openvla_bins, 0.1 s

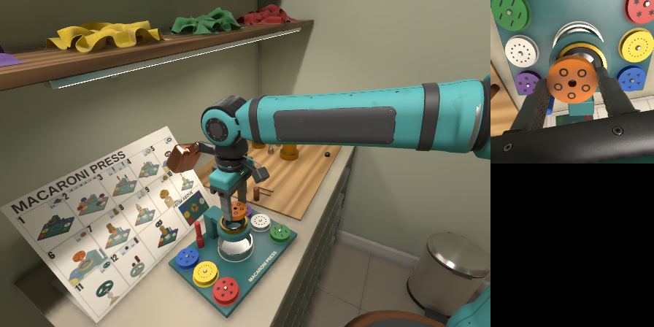R -24 106 610, 4 85 53, -51 48 -72, 54. Camera 559, -4 -85 -52

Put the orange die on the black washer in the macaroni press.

128 128 128 128 128 128 103
